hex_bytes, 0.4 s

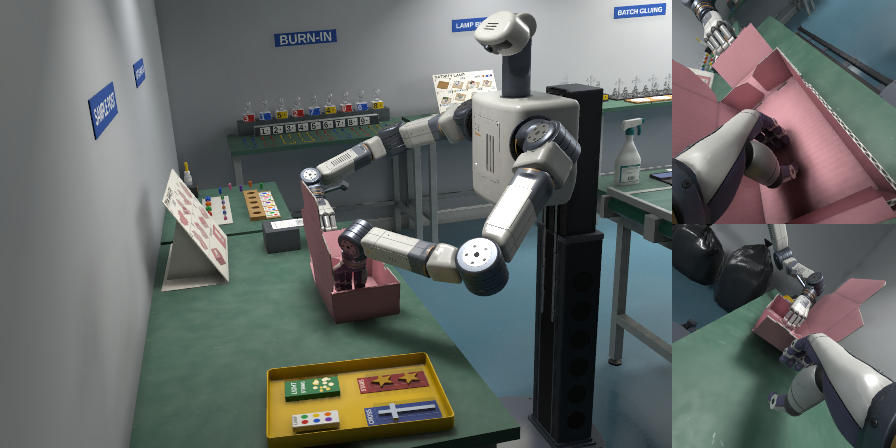R -64 676 1904, 8 94 -34, 21 -34 -92, 51, tips 15 14 124, 21 79 125, 4 79 125, -13 80 122, -28 82 109. L 7 725 1582, 1 100 -5, 22 -5 -97, 33, tips 15 -22 124, 21 -70 125, 3 -71 125, -12 -72 122, -27 -74 109. Base. Camera 1544, -2 31 95, 100 7 0

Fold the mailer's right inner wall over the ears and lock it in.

8028567DB7C67FD7FF79B800800800800800800800800800800800800800800800800800800800800800A4A80080080080C7F27F8800800800800800800800800800800800800
